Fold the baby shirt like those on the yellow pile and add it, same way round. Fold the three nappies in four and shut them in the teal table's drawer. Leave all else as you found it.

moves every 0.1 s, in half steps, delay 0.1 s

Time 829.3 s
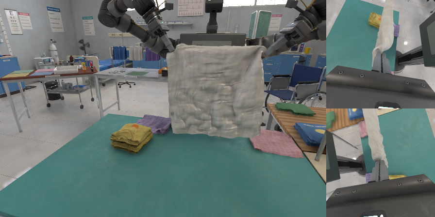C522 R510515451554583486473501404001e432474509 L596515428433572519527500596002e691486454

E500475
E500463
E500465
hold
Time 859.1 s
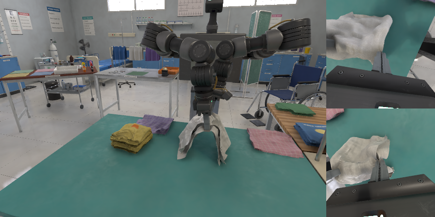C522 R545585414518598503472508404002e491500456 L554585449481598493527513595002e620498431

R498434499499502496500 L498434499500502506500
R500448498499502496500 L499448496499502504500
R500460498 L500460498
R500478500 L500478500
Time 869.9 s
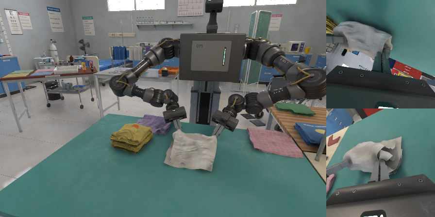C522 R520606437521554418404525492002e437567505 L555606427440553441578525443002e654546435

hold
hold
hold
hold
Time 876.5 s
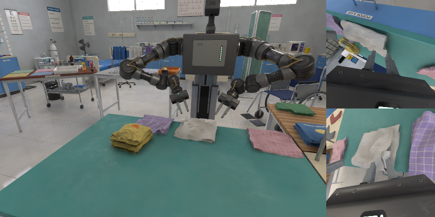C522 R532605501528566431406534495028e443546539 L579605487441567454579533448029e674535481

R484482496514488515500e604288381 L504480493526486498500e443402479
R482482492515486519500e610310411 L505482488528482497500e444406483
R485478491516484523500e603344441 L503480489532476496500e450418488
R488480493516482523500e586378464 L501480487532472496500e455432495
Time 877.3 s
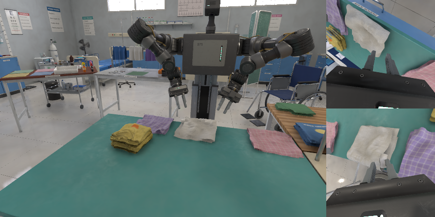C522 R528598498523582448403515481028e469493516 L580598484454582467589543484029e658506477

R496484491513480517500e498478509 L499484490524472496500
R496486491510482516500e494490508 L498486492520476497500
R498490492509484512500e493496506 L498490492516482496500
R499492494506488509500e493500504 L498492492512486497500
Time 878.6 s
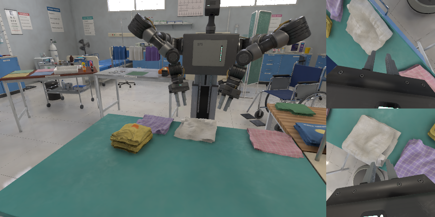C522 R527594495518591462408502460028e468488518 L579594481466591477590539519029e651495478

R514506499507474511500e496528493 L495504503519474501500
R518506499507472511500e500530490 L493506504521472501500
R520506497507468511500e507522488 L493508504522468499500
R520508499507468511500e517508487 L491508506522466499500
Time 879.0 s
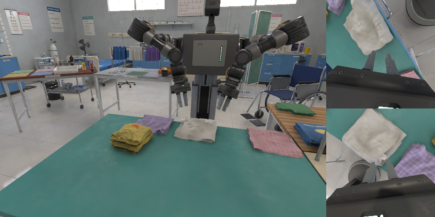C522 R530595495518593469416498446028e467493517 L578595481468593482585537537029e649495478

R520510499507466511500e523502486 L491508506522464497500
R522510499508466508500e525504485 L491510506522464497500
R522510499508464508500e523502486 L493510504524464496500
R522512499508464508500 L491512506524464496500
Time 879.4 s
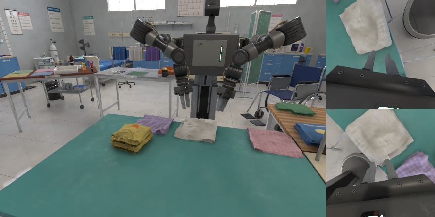C522 R534597495517596477430496429028e471495514 L577596482473596489575528560029e646496477

R520514499508464506500 L491514506521464495500
R522512499508466506500 L491514506519464495500
R520514499507470504500 L491514506517468494500
R518514499505472505500 L491514506517470494500
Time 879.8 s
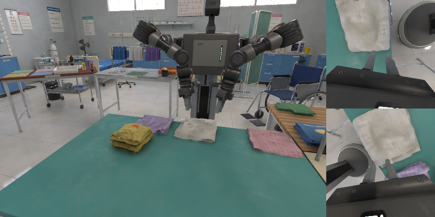C522 R538599495517598486448497415028e476496511 L575599483477597497558516579029e642499477

R516516500505474503500 L493514506515472494500
R516514500505476503500 L495514505513474495500
R515514500504482501500 L495514505509480496500
R512514499502486501500 L495516503507484494500
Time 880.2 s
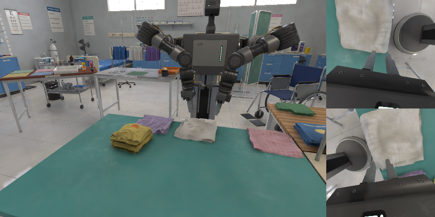C522 R541602495517598493464499407028e480498509 L574602485481598503543506590029e640502476

R511516501 L495516503505488495500
R508518500 L495518505503492497500
R506522500e511512493 L497520503500494498500
R506526500500500500500 L499526502500496498500
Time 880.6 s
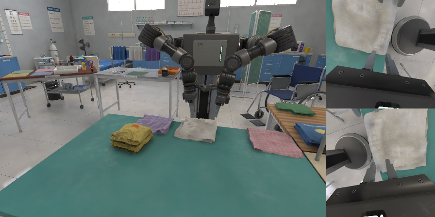C522 R543605495517598495470500405028e482500507 L573605485484599505535501594029e637504476

R507530502 L499530502500496498500e485514500
R507532502 L499534504e485520500
R504534501 L499534502500498498500
R504536499 L499536502500498498500
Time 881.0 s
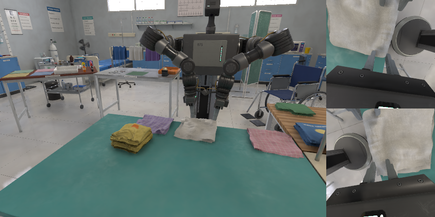C522 R545610495517599495470500405028e484504506 L572610486485599504533501594029e634508476

R504538501 L499536502500498498500
R504534501 L499536504500498498500
R504532501 L499532502500498498500
R502528501 L499528502
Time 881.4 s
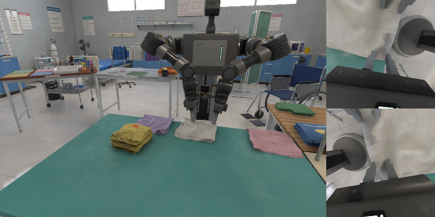C522 R545617495517599495470500405028e486510505 L572617486486599504531501595029e632513475

R502518501e500522498 L499516502
Re496514501
L500502500
hold
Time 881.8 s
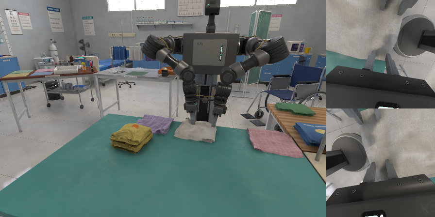C522 R546620495517598495470500405028e486514504 L572620487486599504531500595029e631516475

hold
hold
hold
R500508502 L499506502500498500500
R500512502 L499510502
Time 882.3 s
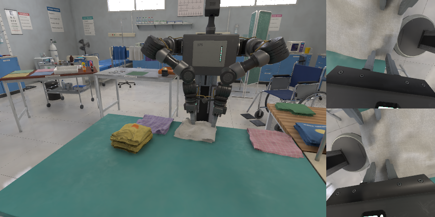C522 R546621495517598495470500405028e486514505 L572621486486599504531500595029e631516475

L497508503
R498500500 L494500501
R495486503 L491486504
R489472505 L487472505
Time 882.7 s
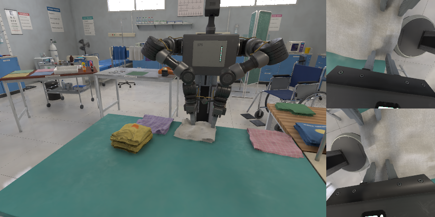C522 R546622495517598495470500405028e486515504 L571622487486599504530500595029e630518475

R485460506500500502500 L483460506
R481456507 L481458507500500502500e490464502
R479462507 L481464507e490468502
R479472507502500501500 L481474507
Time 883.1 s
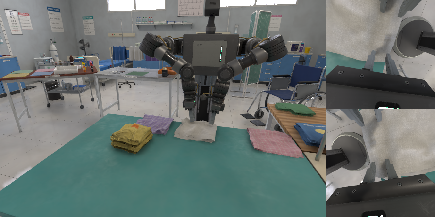C522 R543616496516599495470500405028e483510506 L568616488486599504530501595029e629513476

R479486505 L479488507500500502500
R478494503500500502500 L477494506
R477502506500500502500 L477502506500500502500
R477504508 L479504507500500502500
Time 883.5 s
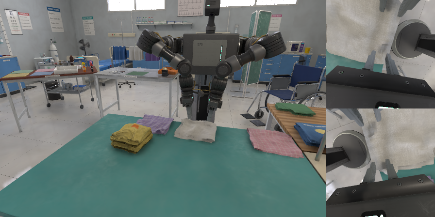C522 R539612497515599496470501405028e480507507 L565612489485599504530501595029e626511476

R479506507500500502500 L481506507
R483506506 L483506506500500502500
R488508503 L487506505
R492508502 L493508504
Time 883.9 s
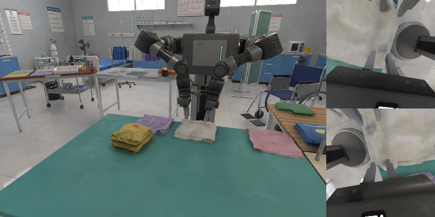C522 R535613498514599496470500405028e477507509 L561613490484599504530501595029e623512477

R496512501 L496512501
R498516500 L498516500
R500520500 L498520500
R500524500 L499522502
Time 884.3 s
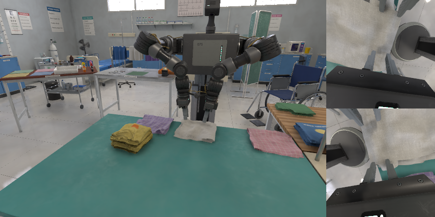C522 R534615499514599496470501405028e476509509 L560616491483599505530501595029e622514477

R500524500e500528498 L499524502
R498524500e492538502 L499522502
R498520500 L498520500
R499520502 L500518500
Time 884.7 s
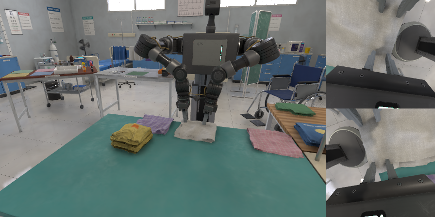C522 R534619498514599496470500405028e475514509 L559620491484599505530501595029e621517477

R500512500 L500510500
R500508500500500502503
R500498498 L501496498
R497488495 L504488493500500500503
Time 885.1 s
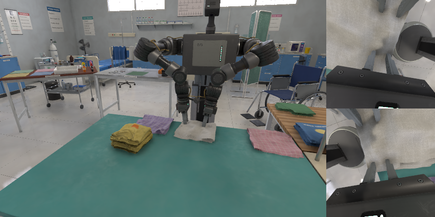C522 R534622499514599496470501405028e475517509 L559622491483599505530501595029e621520477

R496478491 L509480485
R497472486 L511474485500500500504e514470497
R496468484 L514468480
R496468483500500502500 L514468480500500498500
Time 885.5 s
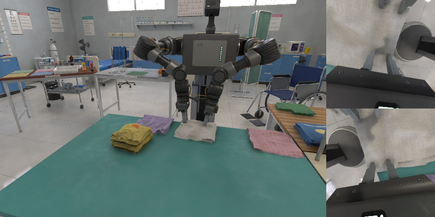C522 R533619497513599496470501405031e475514509 L561619489483599505530501595033e623517477

R495478489 L511480485
hold
R500498498
hold
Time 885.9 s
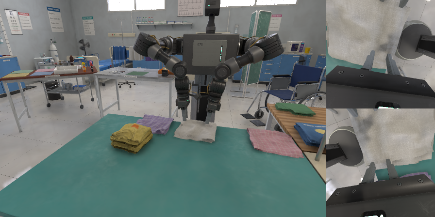C522 R533615495512599497470501405031e475511509 L563615486484599504530500595033e625513477

hold
R499490494500500500503 L506490490
R495480487 L510480481500500500503
R493478481 L513478476
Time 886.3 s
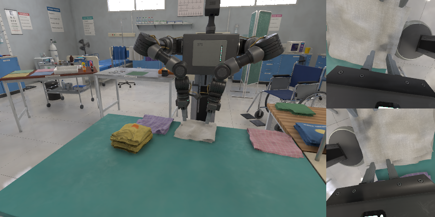C522 R533614494512599497470501405031e475510509 L563615486484599505530500595033e625512476

R493484481500500502500 L511484479500500498505
R495492481 L511492479
R495496481 L509498477
R493500481 L509502477500500498500
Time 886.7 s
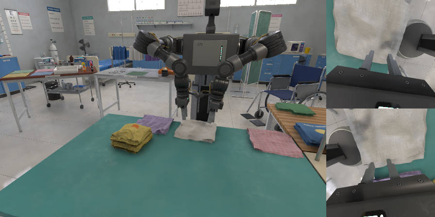C522 R531611491512599497470501405034e475508509 L565611482485599504530500595038e627510476

R493502481 L508504475500498498505
R493502479500500502500 L508504475
R493502481 L508504475500498498500
R493502481 L507506478
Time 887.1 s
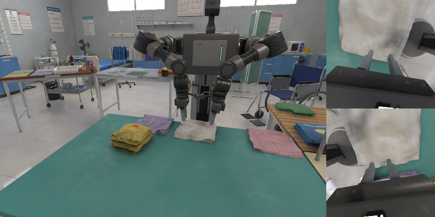C522 R530611487511599497470501405034e475508509 L566612477486599504530500596043e628510476

R494504483e506496499 L505506480499498496503
R495506487 L504508483
R498506490 L500508485
R498508492 L501510489500500498500
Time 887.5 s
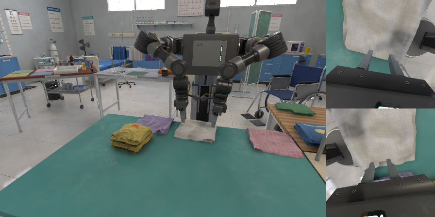C522 R529612484511599497470501405034e476508509 L567613473488599504529500596046e628511476

R499514494 L499514496
R500524498500500502500 L500522498500500498500
R500532500 L498528499
R500538500 L500532498500500498500e484516502
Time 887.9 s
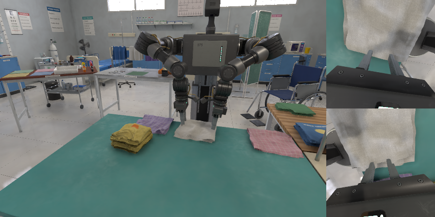C522 R529615483511599498470501405034e477510508 L567616472489599503529500596046e627513476

R500538498 L500530498
R500528498 L501522498
R500518498 L500514498
R499502496 L499502496
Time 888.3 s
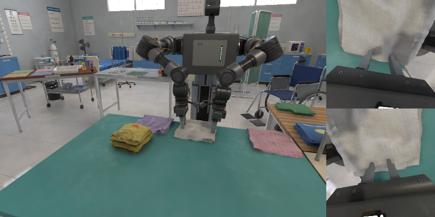C522 R528621483510599498470501405034e478515507 L567621471490599503529500596046e624516476

R499492494 L498492492
R497484488 L498484490
R497478486500500500503 L497478486500498500500
R494474485 L497476486
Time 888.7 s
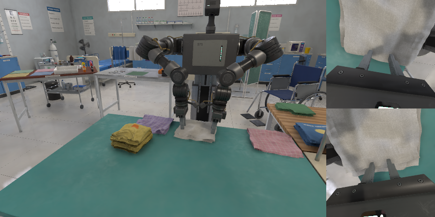C522 R528621481510599498470501405034e478514507 L567621470490599503529500596046e624516477

R496472484 L499474486500498502500
R496474484 L499474486
R497474486 L499474488
R498478490 L498480490
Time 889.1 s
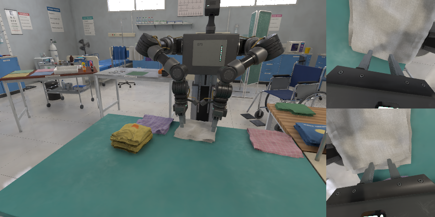C522 R527616478510599498470501405037e478511508 L567616467489599503528500596046e625513476

R498482492498500500503 L498484492500498500500
L499490494
R500496498
hold
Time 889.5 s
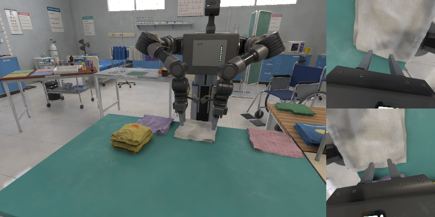C522 R527612477510599497470500405040e478509508 L566613466489599503527500596046e625511477

hold
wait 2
R501502487 L496502491
R504504474500498500504 L491504480498500500500
R507508461499496502500 L484508469
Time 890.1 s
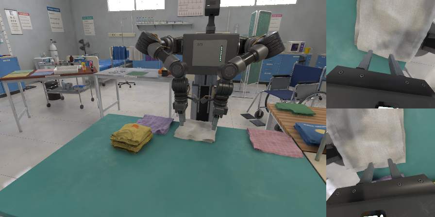C522 R527613476510599497470500405040e478509508 L566613465489599503527500596046e625511477

R508512457499496502505 L481512464498500499500
R508516459499496502500 L481514466498500499500
R506518467499496502500 L485516473498500499500
R505524478e522512490 L489522482498500499500
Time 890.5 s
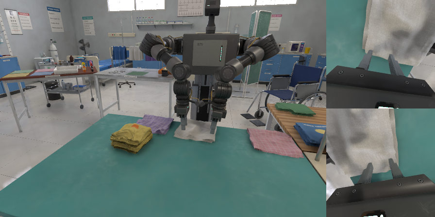C522 R528615468509600497473499404045e483511505 L563615458489599502527501596046e620513478

R503528487 L493528489
R500532494 L495532495499500496500
R501530496 L497530497
R500518498 L498520499
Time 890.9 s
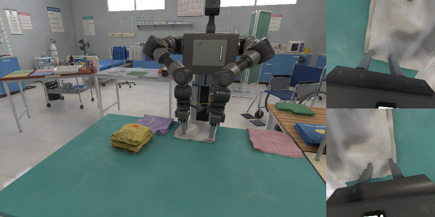C522 R529620466508600496474499404045e487514504 L561620456491600501527501596046e616517478

R500508500
L502500501498500500500
hold
L500498500
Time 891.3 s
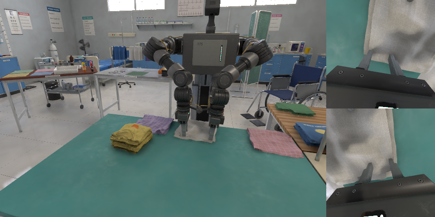C522 R529622465508600496473498404045e488516504 L561622456491600501527502596046e615519479

hold
hold
hold
R500500500 L500502502
R500502500
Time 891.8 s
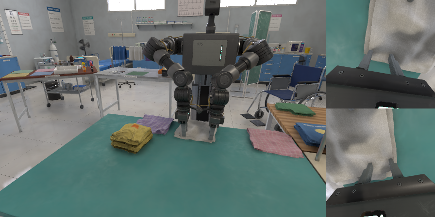C522 R529622465508600496473498404045e488516504 L561622456491600501527502596046e615519479

L500504500
R500502500
R500502500 L500504500
R500502498 L500502498
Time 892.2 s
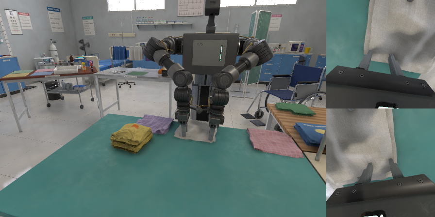C522 R529622465508600496473498404045e488517504 L561622456491600501527502596046e615520479

R499502494 L499504496
R499502488 L498502492
R498502482 L497502488
R497502478 L496502484
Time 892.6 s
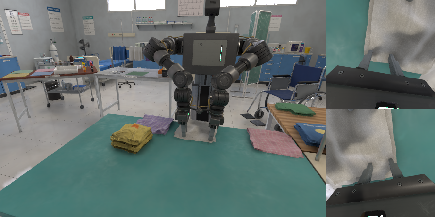C522 R529623464508600496473498404045e488517504 L561623456491600501527502596046e614520479

R494502477 L496502484
R495502479 L497502486
R494502483 L497502488
R497502488
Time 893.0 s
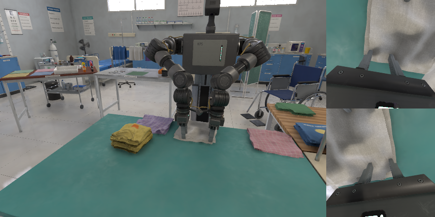C522 R528623460508600496473499404046e490518503 L560623453491600501527502596046e612521480

L499502496
hold
hold
hold
R500492500 L501494498
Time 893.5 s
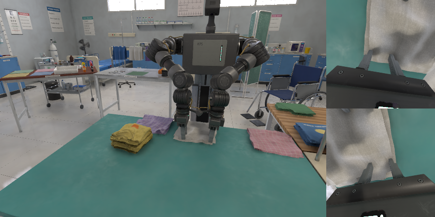C522 R527623459508600496473499404046e491518503 L560623452491600501527502596046e612521480

R498482500 L502484500
R498468500498500499500 L504470499499500502500
R497460505 L506460500
R495456505496502499500 L508456500499500502500
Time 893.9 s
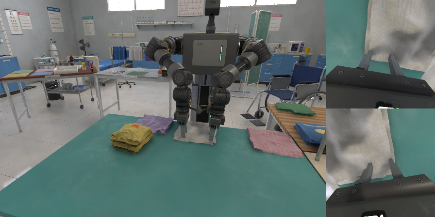C522 R527619459508600496473498404045e490516503 L560620452491600500527502596046e613519479

R494456508496500499500 L511456501499500502500
R485456514495500497500 L521456503499500502500
R474456527495500497500 L535456508499500502497
R457452544495500497500 L553452514497500505497
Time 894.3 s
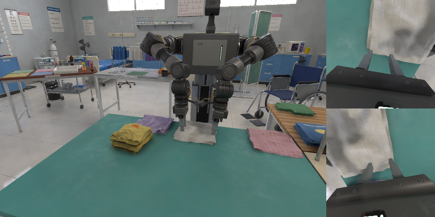C522 R525611461509599493473496404045e485510505 L563611452489599499527504596046e619513478

R445450559493500498497e415454546 L569450520
R432448573491500496500e398452563 L586448524497500505500e606448494
R427450578491500496500e396458571 L593450526
R425454579491500496496e396464580 L593454526499500502500
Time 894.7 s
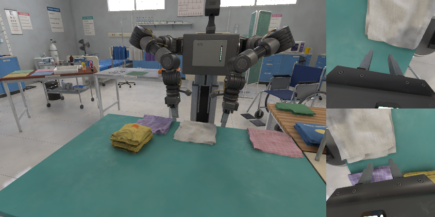C522 R515602472511599487473491404042e469502513 L577602456486599497527507596043e635505476

R430460573493500498500e408470579 L584460524499500502497
R441470562495500497500e427478570 L569470520499500502500
R457478544498500499500 L553478514
R475490525 L531488509
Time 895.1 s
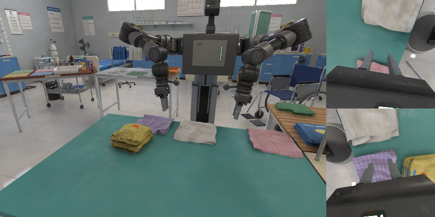C522 R502595485513598483473487405041e452496528 L591595460484599495527509596040e653497477

R490496509 L513496503500500500500
R499500502500500500500
R500500500
hold
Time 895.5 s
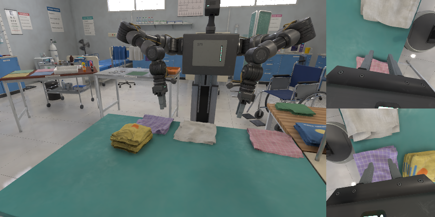C522 R500594487513597482473486405041e448495532 L594594460484599495526509596040e657496478

B496500499
B485500495
B469500490
B454501485
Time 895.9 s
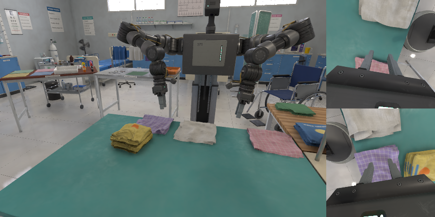C522 R500595490513598483472487405041e448496534 L594595463484599496527508596040e657496480

B445501482
B443501482
B446501485
B455501487
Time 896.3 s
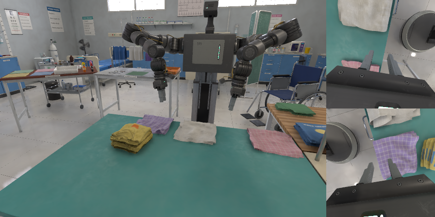C522 R499593518512597481467486407041e450496561 L592593486484599496532509594040e656496497

B470500491
B486500496
hold
hold
